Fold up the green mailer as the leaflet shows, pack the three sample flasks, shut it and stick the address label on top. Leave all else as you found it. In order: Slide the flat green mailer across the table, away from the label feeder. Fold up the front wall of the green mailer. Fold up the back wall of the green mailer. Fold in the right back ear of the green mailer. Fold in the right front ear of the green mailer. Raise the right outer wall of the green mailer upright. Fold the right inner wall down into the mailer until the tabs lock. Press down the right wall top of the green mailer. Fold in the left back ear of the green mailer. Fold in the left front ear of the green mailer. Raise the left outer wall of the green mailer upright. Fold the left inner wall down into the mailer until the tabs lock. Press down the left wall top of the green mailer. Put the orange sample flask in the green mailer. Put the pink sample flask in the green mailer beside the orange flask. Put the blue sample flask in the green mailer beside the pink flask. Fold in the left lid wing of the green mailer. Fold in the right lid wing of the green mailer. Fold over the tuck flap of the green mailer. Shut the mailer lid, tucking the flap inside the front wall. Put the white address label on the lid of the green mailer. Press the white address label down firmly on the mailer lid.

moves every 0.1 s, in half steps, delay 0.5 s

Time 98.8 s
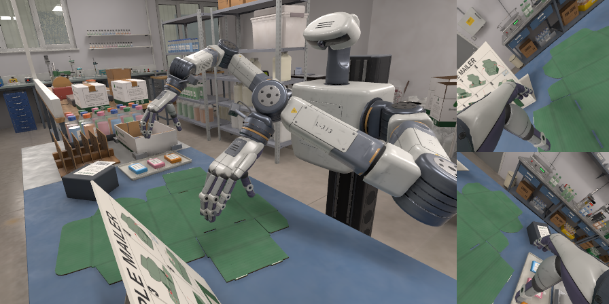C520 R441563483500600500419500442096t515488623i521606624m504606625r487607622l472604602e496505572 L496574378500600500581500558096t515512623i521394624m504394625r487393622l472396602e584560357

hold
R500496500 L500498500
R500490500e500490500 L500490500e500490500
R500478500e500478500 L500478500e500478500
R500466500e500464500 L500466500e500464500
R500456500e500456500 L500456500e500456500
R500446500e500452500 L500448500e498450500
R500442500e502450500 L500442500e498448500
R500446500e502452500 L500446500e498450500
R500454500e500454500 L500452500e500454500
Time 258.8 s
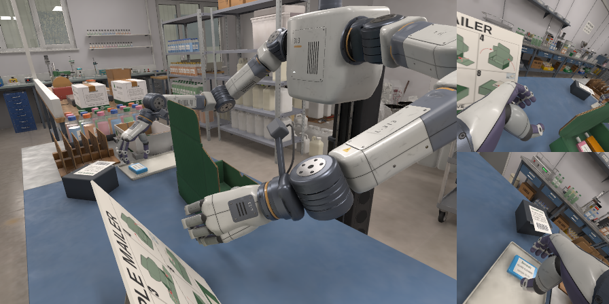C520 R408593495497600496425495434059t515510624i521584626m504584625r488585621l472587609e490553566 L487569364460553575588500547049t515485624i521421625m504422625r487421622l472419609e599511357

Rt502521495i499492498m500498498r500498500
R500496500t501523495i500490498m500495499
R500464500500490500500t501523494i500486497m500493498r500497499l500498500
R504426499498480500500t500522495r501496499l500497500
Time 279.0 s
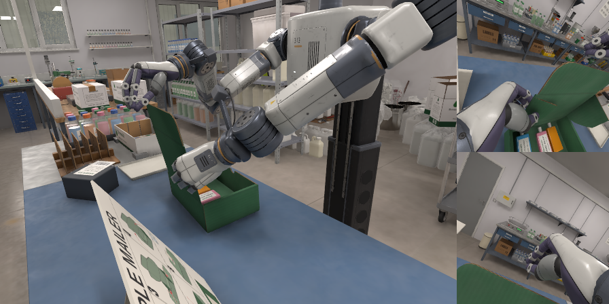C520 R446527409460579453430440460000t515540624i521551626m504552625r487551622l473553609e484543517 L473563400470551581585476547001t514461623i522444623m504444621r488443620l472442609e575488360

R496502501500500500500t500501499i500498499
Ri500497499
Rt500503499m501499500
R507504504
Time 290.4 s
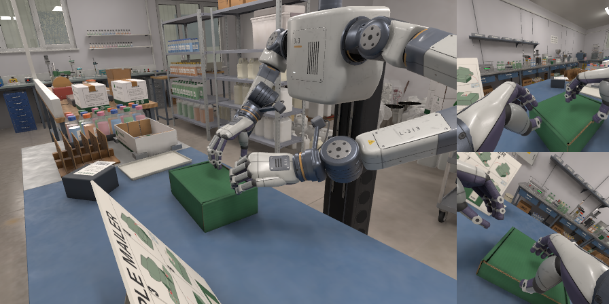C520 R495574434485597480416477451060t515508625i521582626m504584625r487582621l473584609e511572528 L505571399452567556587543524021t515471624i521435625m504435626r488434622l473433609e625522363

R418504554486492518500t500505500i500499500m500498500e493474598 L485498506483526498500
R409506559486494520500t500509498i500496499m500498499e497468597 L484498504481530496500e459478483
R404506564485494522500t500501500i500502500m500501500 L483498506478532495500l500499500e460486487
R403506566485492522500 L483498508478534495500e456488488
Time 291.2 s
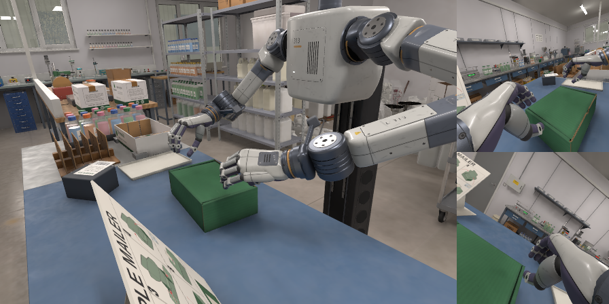C520 R459572456463585462431447451028t515526624i521567625m504570625r487571621l473572609e501563566 L503571400463574556590543502046t515484624i521422625m504422626r488422622l472420609e618517360

R404504562484490520500 L484496510479532497500
R402506564485492522500 L484498510479534497500
R402508562485492522500 L484498510479534497500
R401510561485492522500 L482498510479534497500
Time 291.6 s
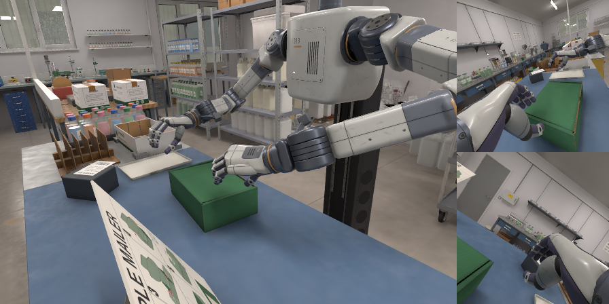C520 R439572469454574451442433453031t515524624i521570625m504570626r487571621l473572609e502556581 L500571402477583551589539476047t515484624i521422625m504422626r488422622l472420609e609516358

R402516546486492520500 L482498510479532497500
R405532525488494517500 L482498510479532497500
R419544495491496513500 L482498510479532497500
R440550471 L482498510479534497500
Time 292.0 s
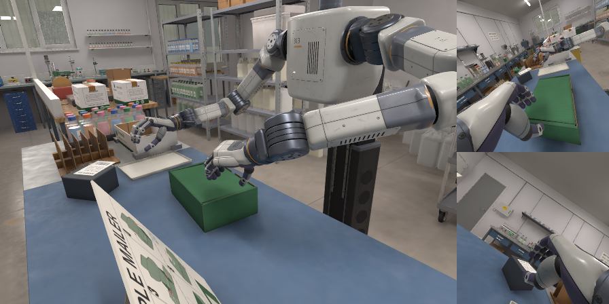C520 R420572481447561441456421458031t515524625i521570625m504570626r487571621l473572609e507559583 L497570403490590542581532452047t515484624i521422625m504422626r488422622l472420609e600516357

R465540467 L484500510479534497500
R485522481 L484498512477534497500
L487498513477532497500
L487498513479532497500
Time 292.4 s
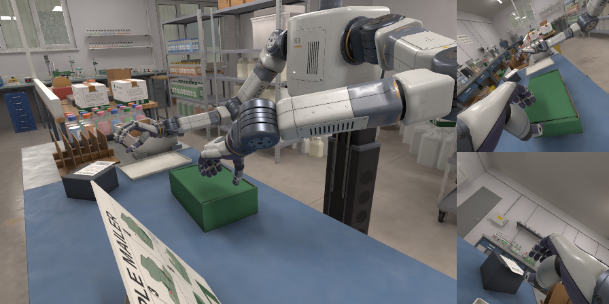C520 R401576488443549433468413463031t515524625i521570625m504570626r487571621l473572609e507566570 L494570405500596530569522431047t515484624i521422625m504422626r488422622l472420609e589515358

L488498509483526496500
hold
hold
hold
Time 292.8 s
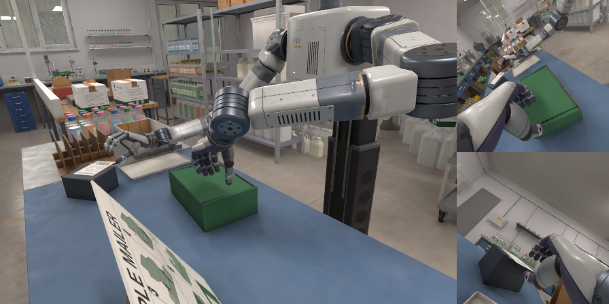C520 R394583483443547432470412464031t515524625i521570625m504570626r487571621l473572609e501566555 L491570406507599514552509415047t515484624i521422625m504422626r488422622l472420609e578514360

hold
L500500502
hold
L499502502
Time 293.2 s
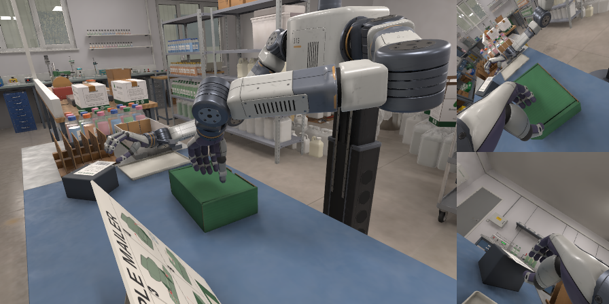C520 R394583484443547433469412464031t515524625i521570625m504570626r487571621l473572609e501566556 L489570408510599503539499408047t515484624i521422625m504422626r488422622l472420609e569512362

L501500504
hold
hold
hold
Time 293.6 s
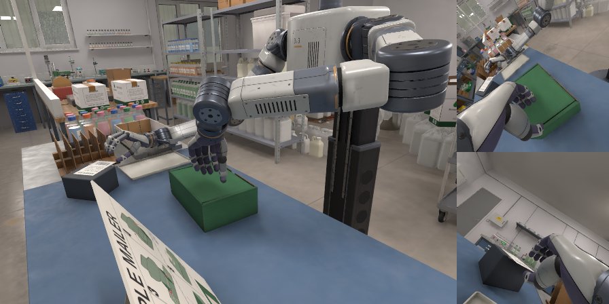C520 R394583484443547433470412464031t515524625i521570625m504570626r487571621l473572609e501566556 L490570408510599504539500408047t515484624i521422625m504422626r488422622l472420609e569512362

R488510484t500501500m500499499r500497500l500497500
R476520469t500506499i500498500m500498499
R472518459t500502500m500498500r500498500l500498500
R473512465t500504499m500499500r500496500l500496500
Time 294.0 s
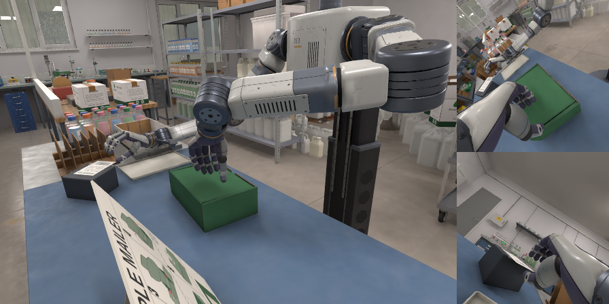C520 R394583484443547433470412464031t515524625i521570625m504570626r487571621l473572609e501566556 L490570408510599504539500408047t515484624i521422625m504422626r488422622l472420609e569512362

R482504477t500503500i500496500m500496500r500496500l500495500
R489502488i500496500m500495500r500495500l500495500
Rt500503500i500496500m500495500r500495500l500495500
Rt500503500i500495500m500495500r500495500l500495500
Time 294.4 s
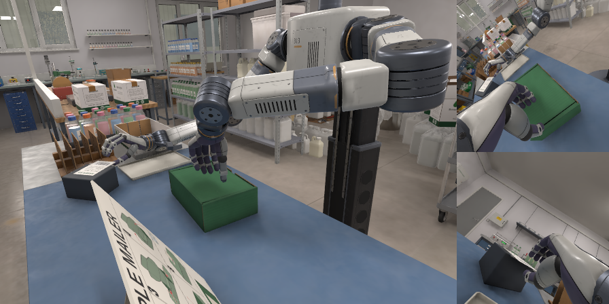C520 R392585480443547433470412464027t515527624i521569625m504568625r487568621l473570609e498564551 L490570408510599504539499408047t515484624i521422625m504422626r488422622l472420609e569512362

Rm500495500r500495500l500495500
R500500500t500503500i500495500m500495500r500495500l500495500
Rt500503500i500495500m500495500r500495500l500495500
Rt499503500i500495500m500495500r500495500l500494500
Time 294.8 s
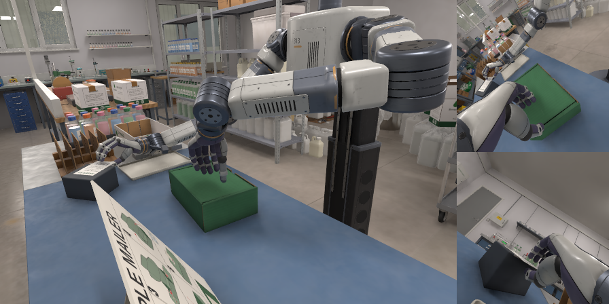C520 R388586476443547433470412464019t515530624i521565625m504564625r487563622l473565609e494561544 L490570408510599504539500408047t515484624i521422625m504422626r488422622l472420609e569512362

Rt499503500i500495500m500495500r500495500
Rt500504500i500495500m500495500
Rt500504500i500495500m500499500
R498496499t500502500
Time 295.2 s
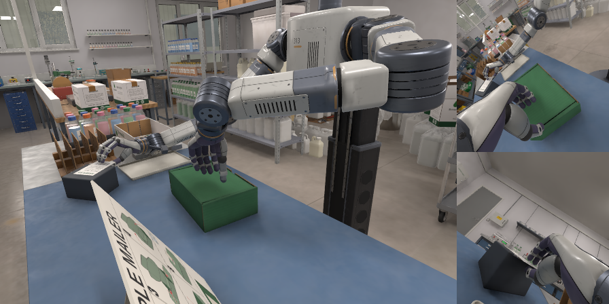C520 R388586476443547433470412464010t516533624i521559625m504558625r487557622l473558609e494561544 L490570408510599504539500408047t515484624i521422625m504422626r488422622l472420609e569512362

R495478495t501504498i500497498m500497498r500496500l500496500
R491452490t501510497i500495498m501495498
R488420484t502514495i500494497m501495498r501497499
R495404481500502500500r501497499
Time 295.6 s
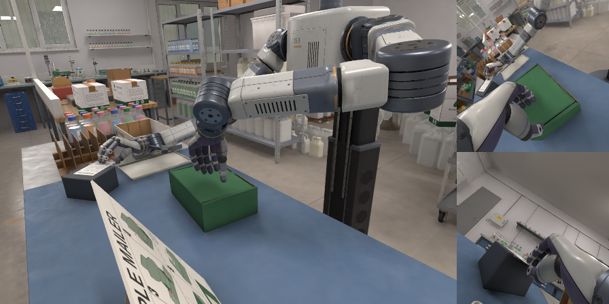C520 R388586476443547433470412464002t515536624i521554626m504553626r487552622l473553609e494561544 L490570408510599504539500408047t515484624i521422625m504422626r488422622l472420609e569512362

R525414476502510501500t501511496i499493497m500495498
R567440470505516503500r500499500
R601468468505522505500
R616482468503524505500m500496498
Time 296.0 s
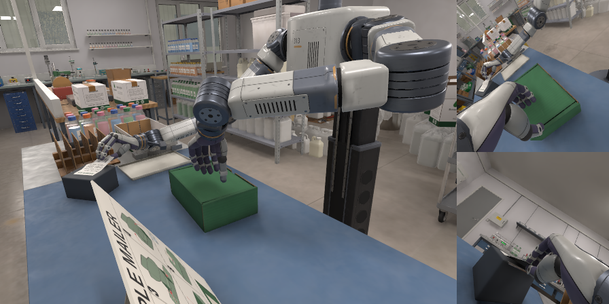C520 R387580474443547433469412464000t515538624i521551625m504552625r487548622l473550610e493560545 L490570408510599504539500408047t515484624i521422625m504422626r488422622l472420609e569512362

R622492467503526505500
R618494468505526505500
R618494468505526505500e612554459
R616494468505526505500e618548445
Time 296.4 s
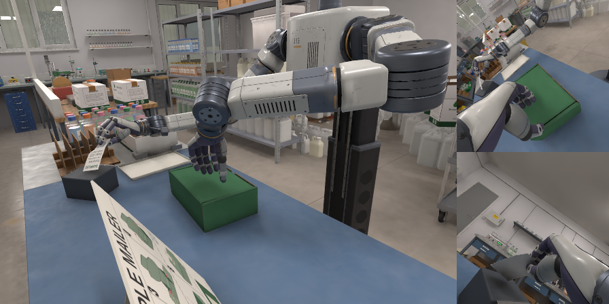C520 R394565470438548438468412464000t516540623i521551625m504551625r488546621l473549609e496562553 L490570408510599504539500408047t515484624i521422625m504422626r488422622l472420609e569512362

R616496468505526505500e625538437
R616498468505526505500e617528445
R616496468505526505500e594514465
R614496469505526505500e564508485
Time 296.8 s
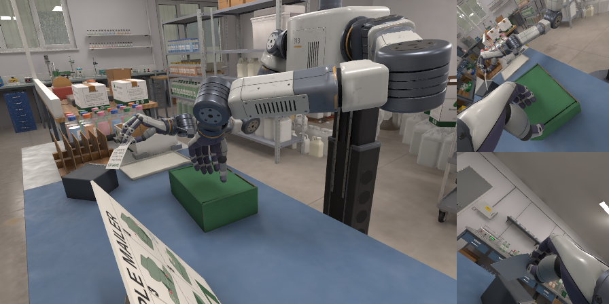C520 R417564464427548452464413467000t515540623i521551625m504551625r488546621l473549609e516575553 L490570408510599504539500408047t515484624i521422625m504422626r488422622l472420609e569512362

R616496468505524505500e538502497
R615496466505524505500e516502498
R615496464505524505500e502500489
R610500459505524505500e502498473
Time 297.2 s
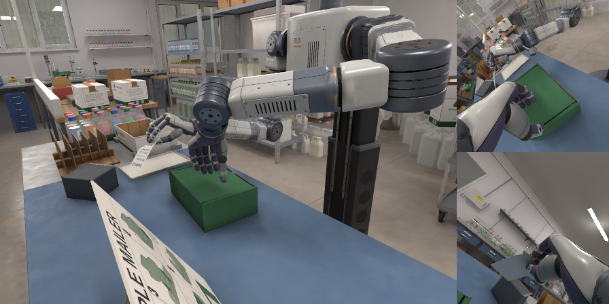C520 R439563459418547467462412471000t515540623i521551625m504551625r488546621l473549609e539583543 L490570408510599504539500408047t515484624i521422625m504422626r488422622l472420609e569512362

R595508451505518505500e495496460
R579514442505512503500e483494453
R554520442e471494456
R535518448502502500500e470492460
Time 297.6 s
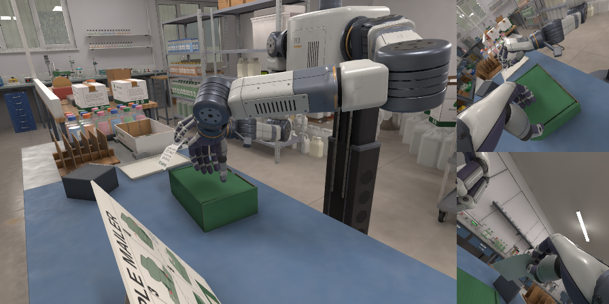C520 R462562453412545484460412475000t515540623i521551625m504551625r488546621l473549609e548584541 L490570408510599504539500408047t515484624i521422625m504422626r488422622l472420609e569512362

R517512467e477494475
R507506486
Rt500510497
hold
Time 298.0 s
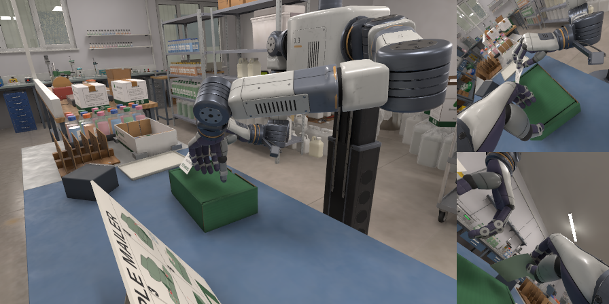C520 R480563444410543495459412477000t515540623i521551625m504551625r488546621l473549609e547583534 L490570408510599504539500408047t515484624i521422625m504422626r488422622l472420609e569512362

hold
R502514501500496500500e482500512
R507526502500492500500e467500524
R512532505500492500500e474500527
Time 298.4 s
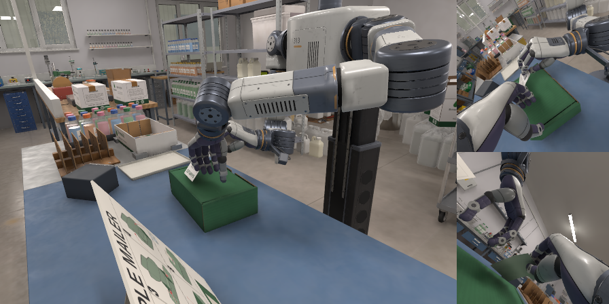C520 R483565438410543496459412477000t515540623i521551625m504551625r488546621l473549609e543582529 L490570408510599504539500408047t515484624i521422625m504422626r488422622l472420609e569512362

R514532509 L495502505
R517536510 L479510532500502500500
R517540510 L462520558
R514540509 L451530578
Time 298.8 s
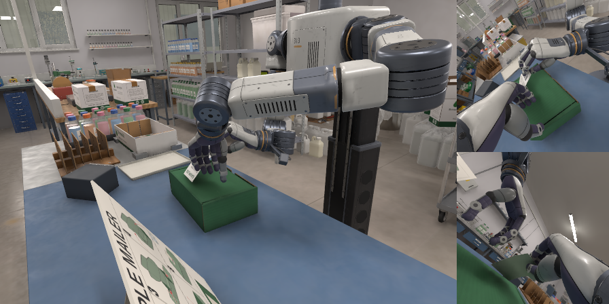C520 R484567438410543494459412476000t515540624i521551625m504551625r488546621l473549609e542582529 L490570408510599504539500408047t515484624i521422625m504422626r488422622l472420609e569512362

R510536508 L451536580
R505526505 L462538567
R504518501 L477540549500500502500
L491536525
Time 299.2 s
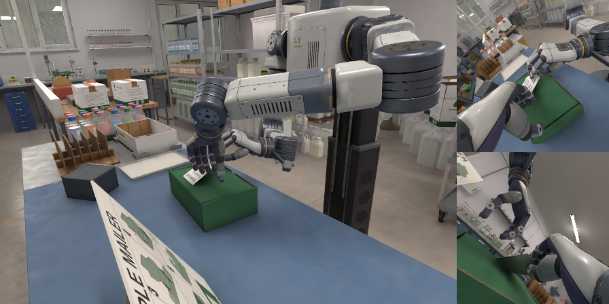C520 R487573440410543492460412475000t515540624i521551625m504551625r488546621l473549609e540582534 L488571412510599504539500408047t515484624i521422625m504422626r488422622l472420609e567513363

R502504500 L498530509
L500524500
R500500500t500508497i500494497r500499499 L500522498
R498494499t500503499i500498499m500499499r500499500 L501526498
